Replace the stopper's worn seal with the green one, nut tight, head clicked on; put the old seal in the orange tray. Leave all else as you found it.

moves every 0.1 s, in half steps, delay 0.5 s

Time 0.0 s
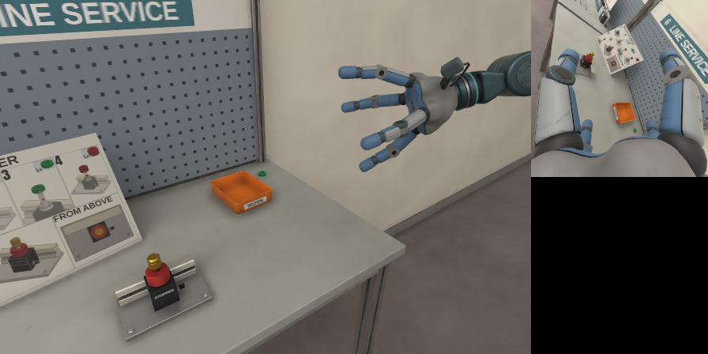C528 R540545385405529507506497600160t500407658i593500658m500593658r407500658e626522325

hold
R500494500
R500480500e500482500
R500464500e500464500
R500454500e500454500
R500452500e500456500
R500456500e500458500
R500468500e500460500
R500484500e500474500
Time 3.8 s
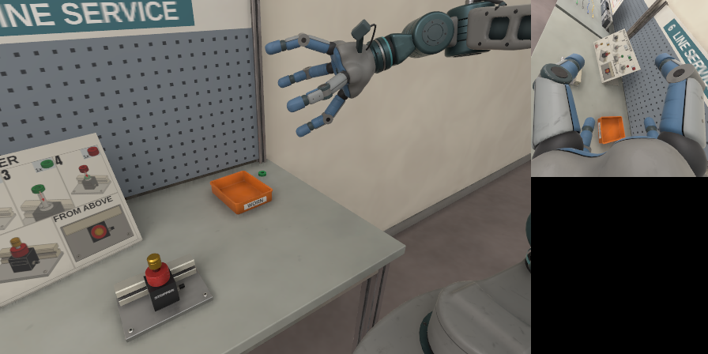C528 R508536398407538500499496600145t500418658i582500658m500582658r418500658e606506346

R426546464492522471500t500512500i489500500m500489500r511500500
R420550461486522470500t500512500i489500500m500489500r511500500e412508541
R421550459484520470500t500512500i488500500m500488500r512500500e394512543
R421548455482520469500t500512500i488500500m500488500r512500500e384514541
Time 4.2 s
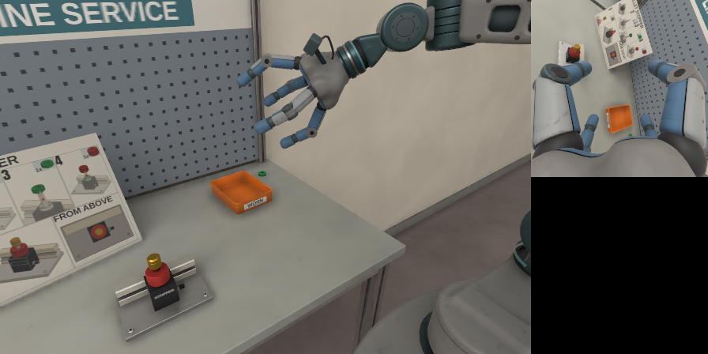C528 R497544393419557516514493599118t500433658i569500658m500569658r431500658e605505342

R421548457482520471500t500512500i488500500m500488500r512500500
R421548455484520472500t500512500i488500500m500488500r512500500
R424548452484520472500t500511500i487500500m500487500r513500500
R422548449484520470500t500506500i488500500m500488500r512500500
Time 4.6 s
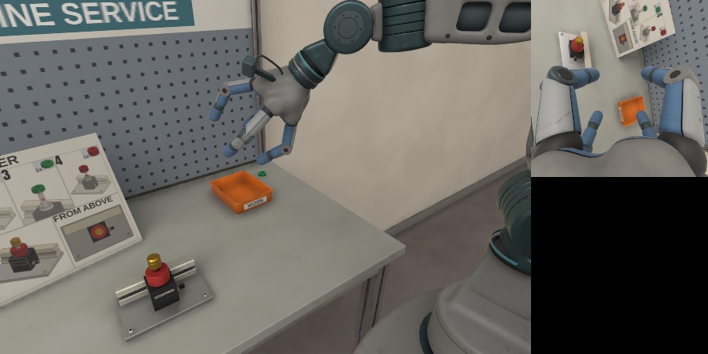C528 R482554386437574522528496596090t500447658i557500658m500557658r443500658e589507351

R420550449484518470500t500504500i494500500m500494500r506500500
R424550450484516470500i498500499m500498499r502500499
R433552455484516472500t500506498i493500497m500493497r507500497
R442558462483518474500t500500499i498500500m500498500r502500500
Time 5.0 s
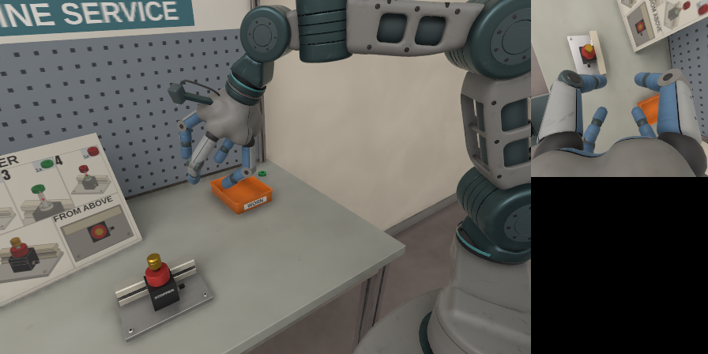C528 R467565376457589518541501591062t500462658i543500658m500543658r457500658e561512356

R454564470485516474500t500499500
R472558482488512480500
R487546492492508487500
R500524500
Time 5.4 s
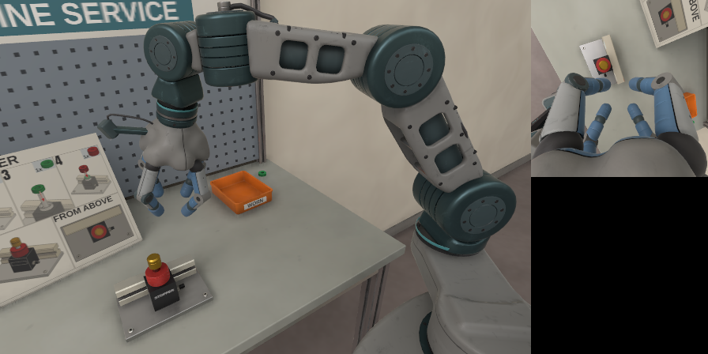C528 R451575365481598510553502585048t500468658i535500657m500535657r465500657e530520355

R500508502
R500500500500500500500
hold
hold
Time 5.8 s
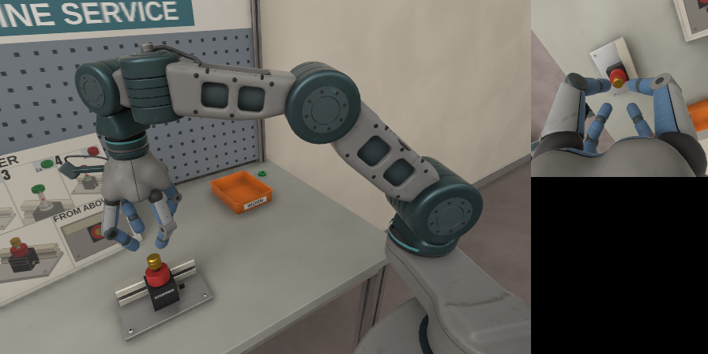C528 R443588359499600502562500578046t500468657i533500658m500533658r467500658e514532355

hold
hold
R498510500
R496524499
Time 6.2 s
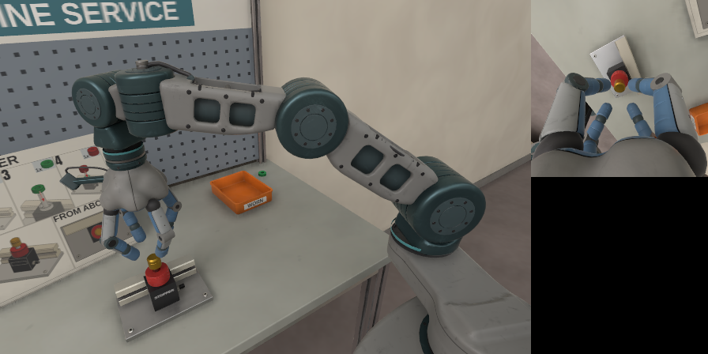C528 R443590360500600500563500578047t500467657i533500658m500533658r467500658e513533355

R496534499
R496536499
R498534500
R500528500
R502516500
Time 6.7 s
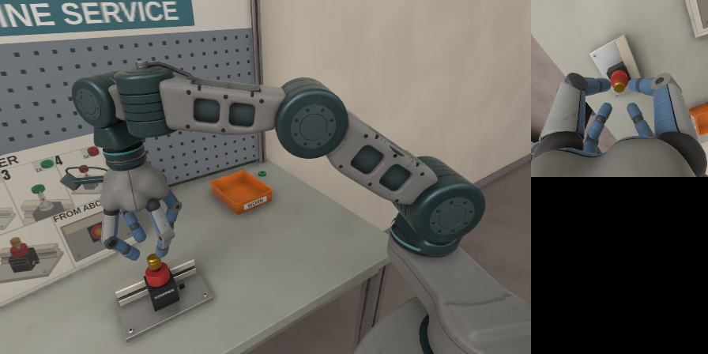C528 R443591359500600500563499578046t500467657i533500658m500533658r467500658e513535355

hold
hold
hold
hold
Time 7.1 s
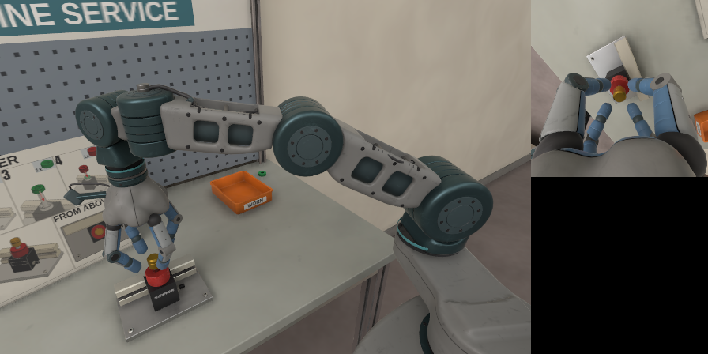C528 R442599359500600500563499578046t500467657i533500658m500533658r467500658e512542355

hold
R500498502
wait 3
Rt500512500i488500500m500488500r512500500
hold
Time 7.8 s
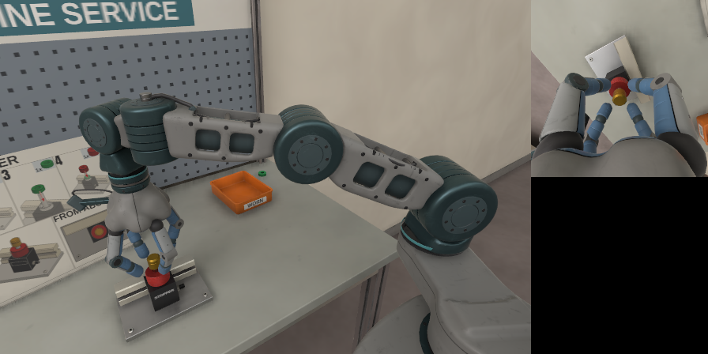C528 R443600359500600500563500578046t500467657i533500658m500533658r467500658e512543355

Rt500512500i487500500m500487500r513500500
Rt500504500i496500499m500496499r504500499
Rt500509496i486500493m500486493r514500493
Rt500518490i473500484m500473484r527500484
Rt500523486i467500478m500466478r534500478
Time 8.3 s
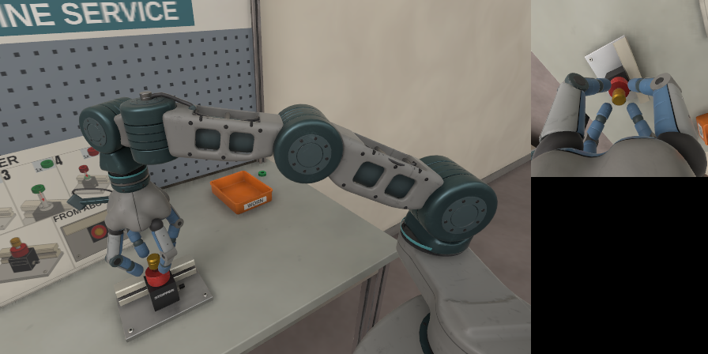C528 R442600360500600500563500578037t500473658i528500658m500528658r472500658e512543355

Rt500521488i469500480m500468480
R500494500r531500480
R500486500
R500480500
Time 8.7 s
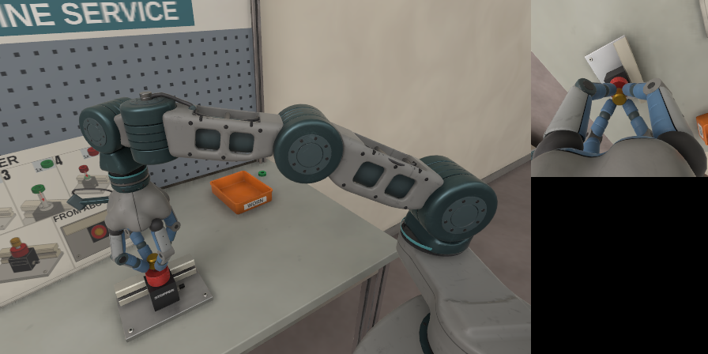C528 R442600360500600500563499578019t500481657i519500656m500519657r480500657e512543355

R500478500
R500474500t500521487i468500478m500467477r533500477
R500464500t500524485i464500474m500463473r537500473
R500468500t500527482i461500469m500460468r540500469
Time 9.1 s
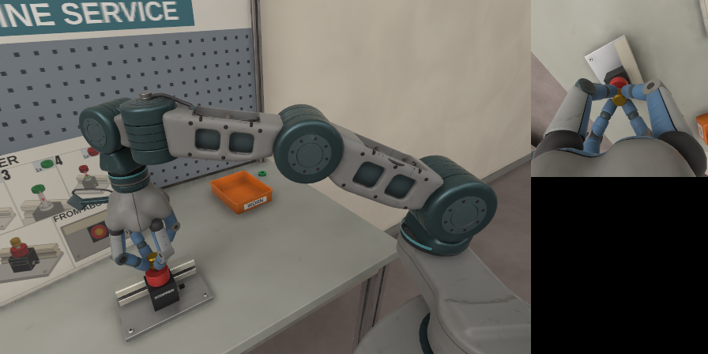C528 R442599360500600500563500578017t500482656i517500656m500518656r482500656e512542355

R500488500t500528481i459500467m500458466r542500467
hold
Rt500527482
hold
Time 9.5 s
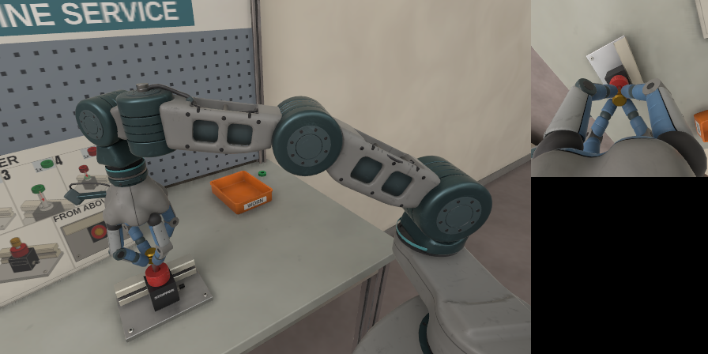C528 R442595360500600500563500578016t500483656i517500656m500518656r482500656e512537355

hold
hold
hold
hold
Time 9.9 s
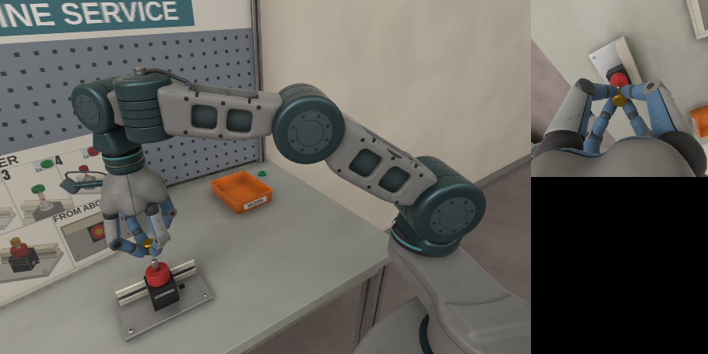C528 R442592360500600500563500578016t500483655i517500656m500518656r482500656e512535355

R511500511498502500500
R523500527498504500500
R540500548500510500500
R554500564500514500500
R565502577500516500500
R568506584500518500500
R568516582500522500500
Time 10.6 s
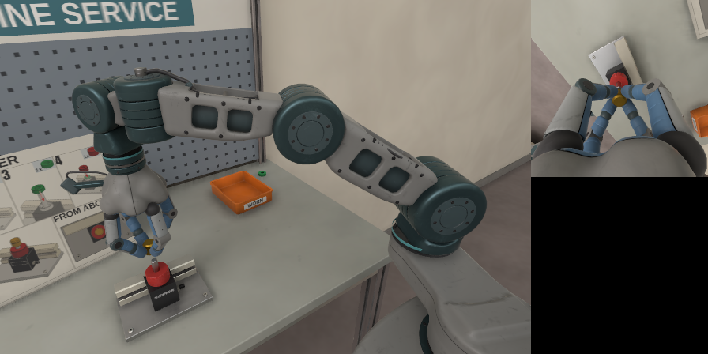C528 R444592361500600500564500577016t500483655i517500656m500518656r482500656e514536357

R563532577500524500500
R552558563500522498500
R536582545500520498500
R519596523500518500500
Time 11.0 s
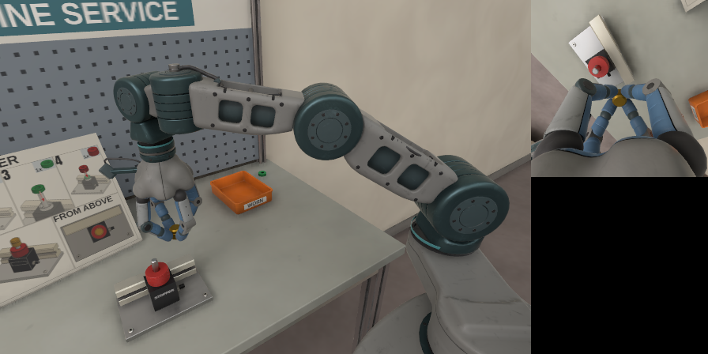C528 R455593376500600500571500570016t500483655i517500656m500518656r482500656e525537363

R507600507500516500500
R502586500500512500500
R500564498
R500536500500502500500
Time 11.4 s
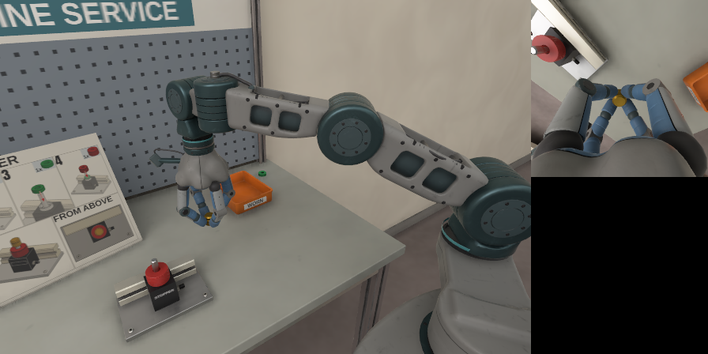C528 R467602391500600500582500558016t500483655i517500656m500518656r482500656e532548367

R500516500
hold
R500502500
hold
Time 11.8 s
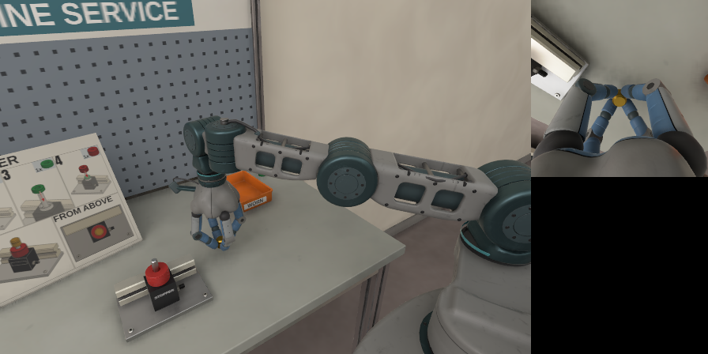C528 R469621392500600500587500549016t500483655i517500656m500518656r482500656e532566366

hold
Rt500521487i467500477m500466476r533500477
Rt500507497i488500494m500487494r512500494
Rt500499500i501500500m500501500r499500500
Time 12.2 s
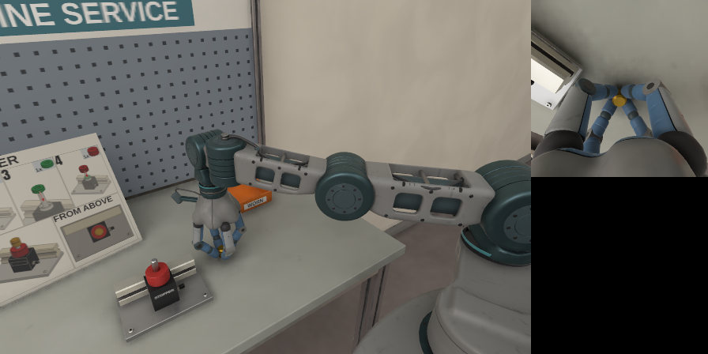C528 R469624392500600499588500548016t500483655i517500656m500518656r482500656e532569366

Rt500497500i503500500m500503500r497500500
Rt500495500i505500500m500505500r495500500
Rt500482500i519500500m500518500r482500500
Rt500481501i519500500m500518500r482500500
Rt500487501i514500501m500514500r487500501
Rm500505500
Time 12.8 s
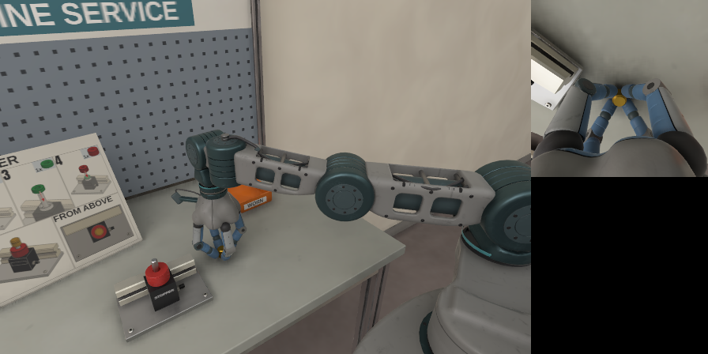C528 R469625392500600500587500548020t500481656i519500656m500520657r480500657e532569366

hold
R500498500
R500484500500502500500
R500468500500506500500
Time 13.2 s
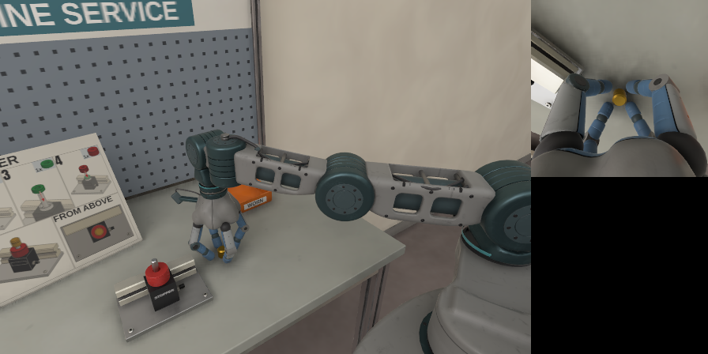C528 R469624392500600500587500548052t500464657i535500657m500535657r465500657e532569366

R500442500500510500500
R498422498500512500500
R493408491500516500500
R486406482500518500500
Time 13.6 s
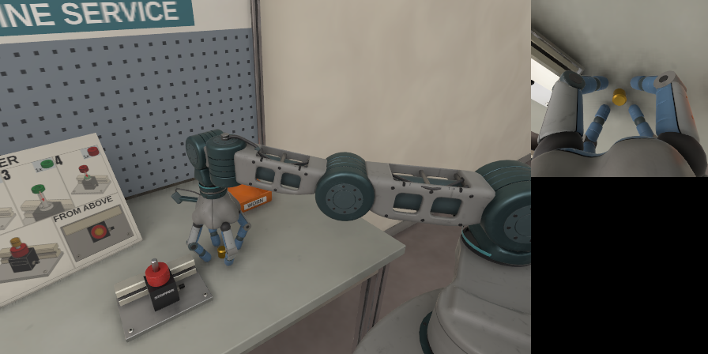C528 R469623392500600499588500548057t500462657i538500657m500538657r462500658e532567366

R472412466502518500500
R458426450502520498500
R446450434500520498500
R439472427500518498500
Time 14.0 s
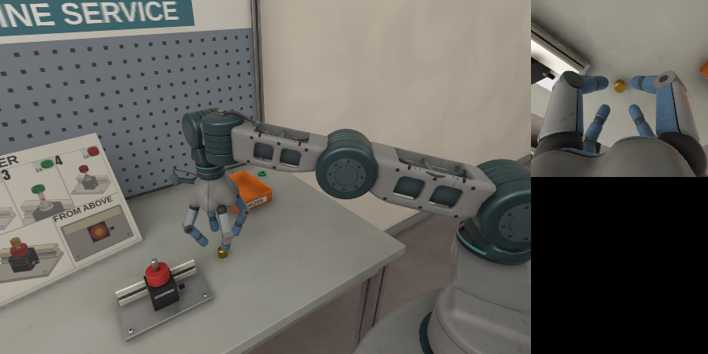C528 R468608392500600499592500540057t500462657i538500657m500538657r462500658e531553366

R435488423500516500500
R436496421500516500500
R441506426500514500500e454506468
R450514437500512500500e458516470
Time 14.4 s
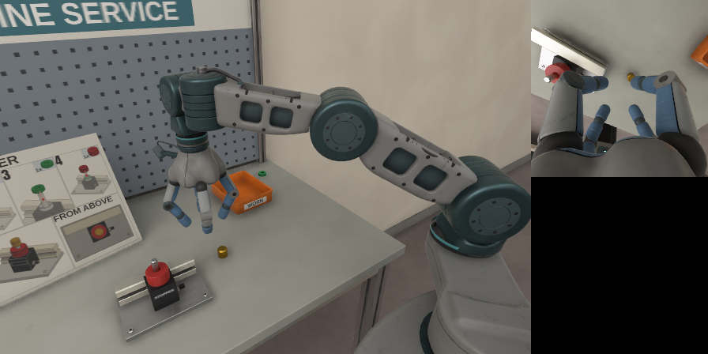C528 R460593382500600500597500526057t500462657i538500657m500538657r462500658e525537363

R469530462500508502500e470530480
R483544480
R496554497
R500552500
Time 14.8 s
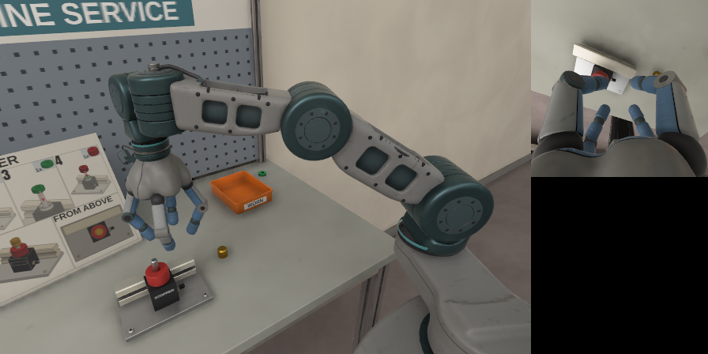C528 R447592365501600500599499515057t500462657i538500657m500538657r462500658e513535356

R500548500
R500538498
R500522500
hold
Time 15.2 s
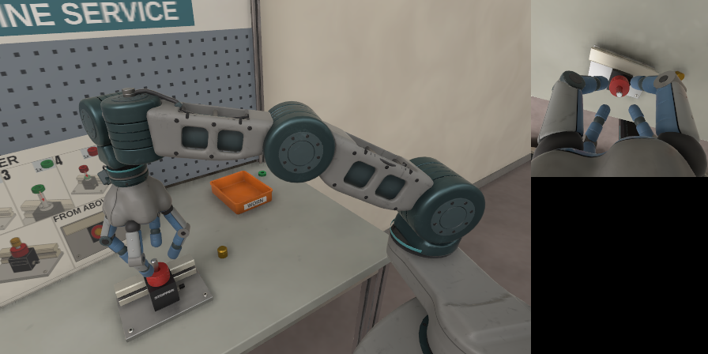C528 R442600360500600500599500511057t500462657i538500657m500538657r462500658e508544353

hold
hold
Rt500511500i489500500m500489500r512500500
hold
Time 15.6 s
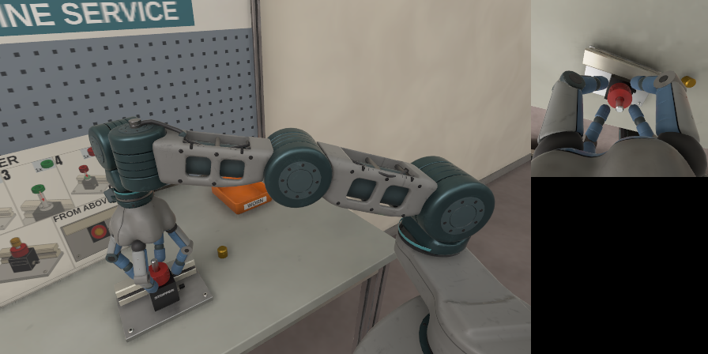C528 R442608360500600500599500511057t500462657i538500657m500538657r462500658e508552352

Rt500511500i488500500m500489500r513500500
Rt500501499i496500498m500496498r505500498
Rt500510495i482500491m500480491r520500490
Rt500521488i466500479m500464478r536500477
Rt500528483i457500470m500456469r544500468
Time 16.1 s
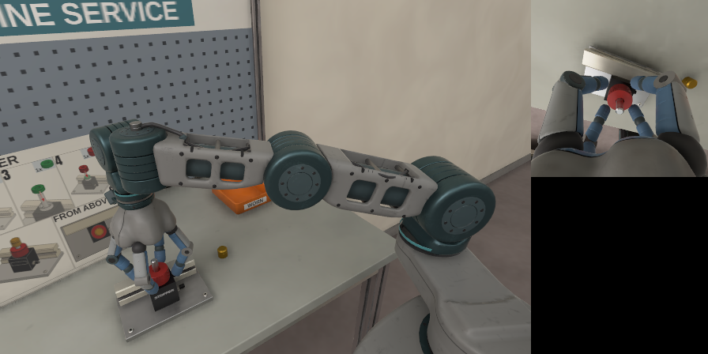C528 R442608360500600500599500511047t500467657i534500657m500533657r467500658e508552352

Rt500526484r543500469
R500498500500492500500t500525485i459500471m500457470
R500496500500476500500
R500496500500448500500t500525486
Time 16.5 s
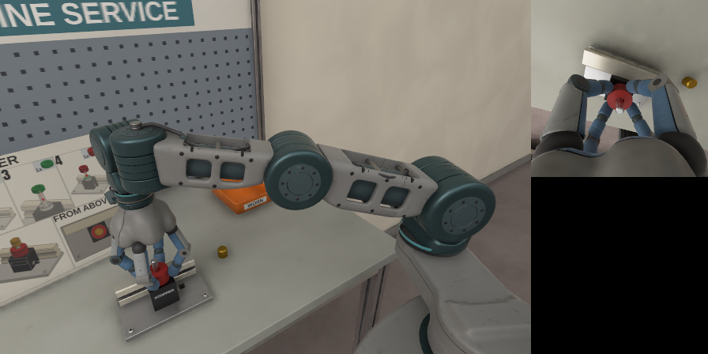C528 R442608360500600500599500511037t500473656i528500656m500529657r472500657e508552352

R500496500500416502500
R502496502500394502500
R502496502500388502500
R500496502498388502500
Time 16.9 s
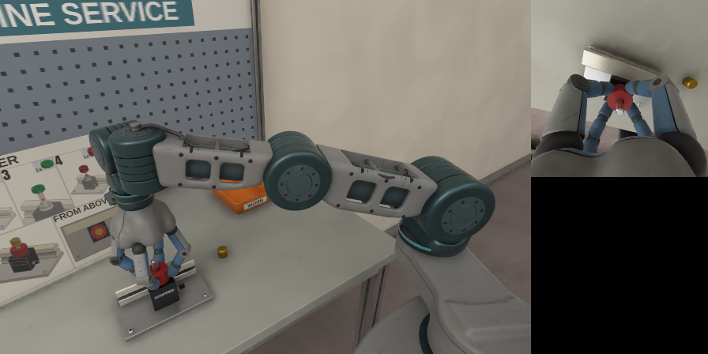C528 R442608359500600500599500515035t500475655i527500656m500528656r473500657e508552352

R499496504498388502500
R499496504500388502500
R499496504500388502500
R499496504498388500500e501512510
